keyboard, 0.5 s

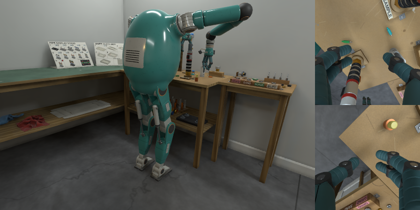R 392 176 1454, 0 100 -1, -22 1 97, 28, tips 0 -23 145, 12 22 147, -12 22 147. L 266 61 1790, 1 100 -4, 94 0 33, 53, tips 0 36 146, 12 -35 147, -12 -35 147. Base. Camera 1074, 1 32 95, 100 -3 0

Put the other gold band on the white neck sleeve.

L> a13 f33 w38 k1 q20 l1
